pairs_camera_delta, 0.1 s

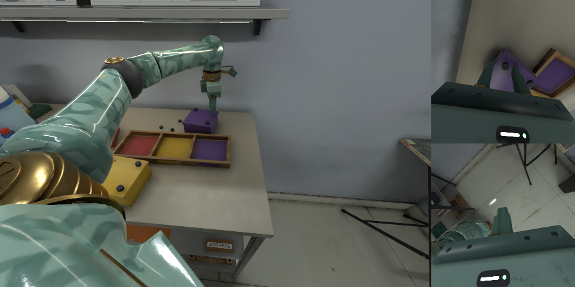R 516 418 -23, 27 34 90, 84 37 -39, 0. L -13 -150 647, 0 73 68, 16 68 -72, 39. Base. Head 42 43. Camera 413, 0 -73 -68

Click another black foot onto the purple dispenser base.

R: position x=+0 y=+1 z=+0 rotation rx=+0.0 ry=+0.0 rz=+0.0 | L: position x=-33 y=-11 z=-6 rotation rx=-0.1 ry=+2.6 rz=+2.4 grip=+18 | base forward=+0 left=+0 turn_left=+0.0 | head pan=-0.1 tilt=+0.0
